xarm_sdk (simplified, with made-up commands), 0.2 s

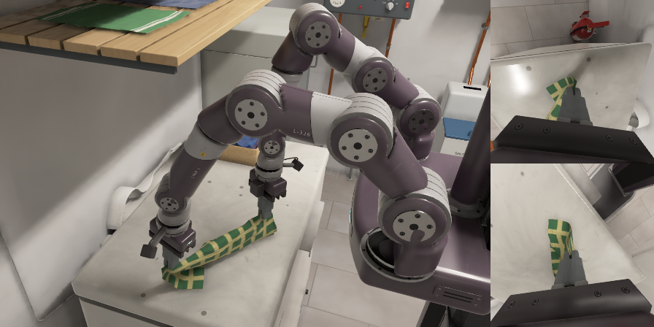R 370 -54 106, 2 2 -100, -84 54 0, 3. L 526 187 104, 15 -7 -99, 95 -28 16, 2. Base. Camera 162 770 812, 26 -80 -54, -95 -32 2
right.set_servo_cartesian([370.4, -53.6, 106.1, -179.7, 1.6, -122.9])
right.set_gripper_position(26)
left.set_servo_cartesian([525.7, 186.8, 103.6, 170.7, 1.5, 73.5])
left.set_gripper_position(20)
base.move(0.0, 0.0, 0.0)

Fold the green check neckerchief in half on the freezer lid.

right.set_servo_cartesian([384.0, -65.0, 112.8, -179.6, 1.7, -119.0])
right.set_gripper_position(42)
left.set_servo_cartesian([523.3, 187.4, 110.7, 169.8, 1.4, 74.8])
left.set_gripper_position(0)
base.move(0.0, -0.2, 0.0)
